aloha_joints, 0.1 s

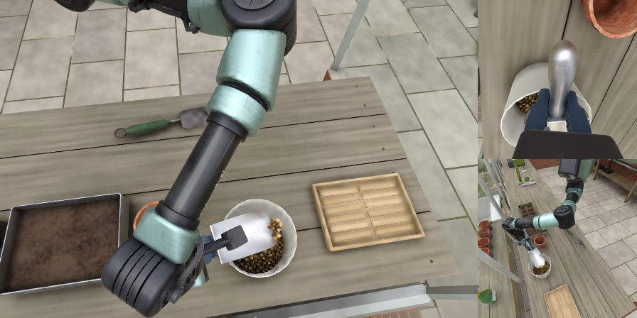R joints -13 97 106 97 86 90 -135, 420 -174 166, -2 29 -96, -78 59 19, 17. Torso joints 694. Camera 504 -206 693, -25 36 -90, 80 60 2
[-0.223, 1.696, 1.855, 1.702, 1.499, 1.566, -2.350, 0.21, 0.694]

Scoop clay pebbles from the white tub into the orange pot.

[-0.127, 1.720, 1.921, 1.717, 1.555, 1.616, -2.447, 0.00, 0.693]
